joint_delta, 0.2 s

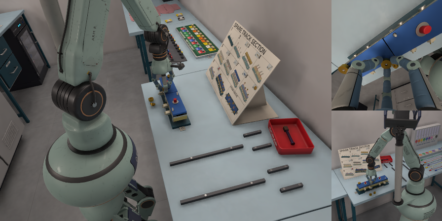R joints -42 20 127 -8 30 -158, 277 258 90, 0 -1 -100, -89 -45 0, 21, tips 0 -19 147, 16 9 148, -16 10 147. Torso joints 308. Base. Camera 179 -620 677, 7 77 -63, 97 -20 -13

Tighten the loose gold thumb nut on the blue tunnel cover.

R501501500503500720483t500518491i479489487m519487487 B500500500
